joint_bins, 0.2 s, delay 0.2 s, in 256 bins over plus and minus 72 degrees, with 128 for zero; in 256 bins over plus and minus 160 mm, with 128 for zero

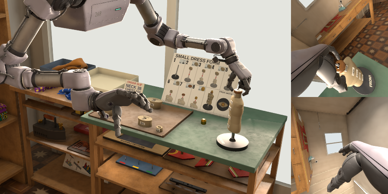R joints -40 14 138 97 17 -132, 381 -298 401, 80 -52 -32, 58 49 65, 96, tips 15 -12 123, 26 105 124, 5 106 125, -16 106 122, -40 102 103. L joints -5 40 99 47 -56 -12, 462 454 257, 0 0 -100, -96 27 0, 34, tips 15 -13 112, 24 -80 113, 5 -43 74, -11 -40 66, -27 -38 59. Torso joints 711. Base. Camera 937 -1163 896, -47 80 -38, 86 52 2

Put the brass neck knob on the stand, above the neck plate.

128 128 128 128 128 128 255 128 128 128 128 128 128 128 128 128 128 128 128 128 128 128 127 133 134 130 126 134 91 128 128 128 128 128 128 128 128 128 128 128 128 128 128 128 128 128 128 128
